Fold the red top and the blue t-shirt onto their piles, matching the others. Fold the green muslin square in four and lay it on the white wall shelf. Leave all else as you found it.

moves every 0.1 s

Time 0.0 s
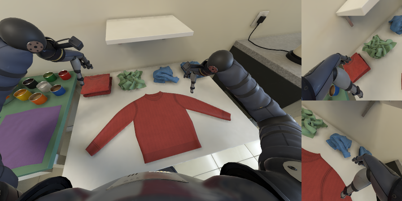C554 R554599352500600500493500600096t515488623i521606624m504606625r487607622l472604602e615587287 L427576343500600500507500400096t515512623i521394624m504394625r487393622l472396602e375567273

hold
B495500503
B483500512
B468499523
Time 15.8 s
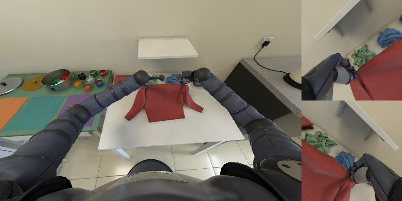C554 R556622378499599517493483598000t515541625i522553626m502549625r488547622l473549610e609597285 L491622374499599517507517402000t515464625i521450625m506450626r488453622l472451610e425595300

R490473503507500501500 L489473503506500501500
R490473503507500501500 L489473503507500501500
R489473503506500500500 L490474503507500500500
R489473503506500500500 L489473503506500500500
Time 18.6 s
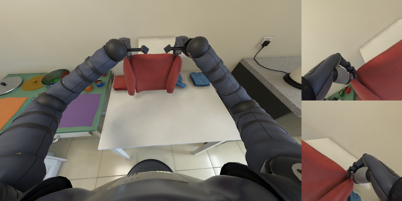C554 R536575389497587550494450586000t515541625i522553626m502549625r488547622l473549610e595588303 L471575384496587550506550414000t515463625i521450626m506450626r488453622l472451610e409578302

hold
hold
hold
hold
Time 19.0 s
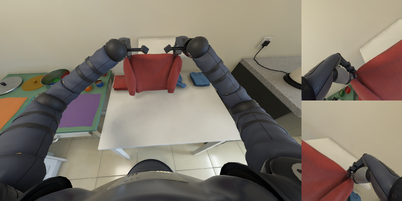C554 R536575389497587550494450586000t515541625i522553626m502549625r488547622l473549610e595588303 L471575384496587550506550414000t515463625i521450626m506450626r488453622l472451610e409578302

hold
hold
hold
hold
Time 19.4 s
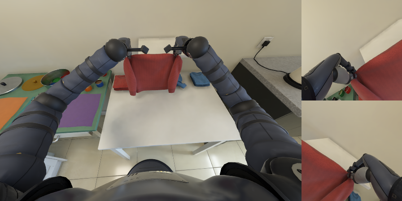C554 R536575389497587550494450586000t515541625i522553626m502549625r488547622l473549610e595588303 L471575384496587550506550414000t515463625i521450626m506450626r488453622l472451610e409578302

hold
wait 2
R500500500500499500500
R500500500500497500500 L500499500500503500500
R501499499499495499500 L500499499499506500500
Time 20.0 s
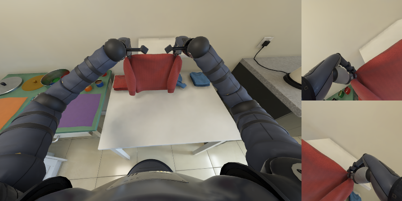C554 R536575389496587550493450586000t515541625i522553626m502549625r488547622l473549610e596588303 L471575384497587550504550414000t515463625i521450626m506450626r488453622l472451610e409577301

R501499499499490499500 L499499498499510501500
R500499498498486498500 L499500498498513502500
R500500498498484498500 L499500499497516502500
R501499498498483498500 L500499499497517502500
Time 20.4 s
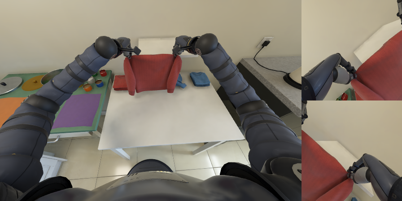C554 R536575388490588546475453585000t515541625i522553626m502549625r488547622l473549610e600586301 L471575384504588547487547413000t516463625i521450626m506450626r488453622l472451610e404577299

R501500499498483498500 L499499498498517502500
R501499499498483498500 L499499498498517502500
R501499498497483498500 L499499498497517502500
R501499498497483498500 L499499499497517502500
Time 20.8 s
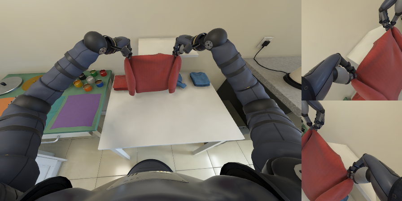C554 R536575387481591538451458576000t515541625i522553626m502549625r488547622l473549610e604582300 L471575382513591540461542418000t515463625i521450626m506451626r488453622l472451610e399574297

R501499499498483498500 L500499499497518501500e492491497
R500499499498483498500 L499499499497518501500
R500500499498483498500t505538479 L499499499498517502500
R500499499498482497500 L500499499498517502500
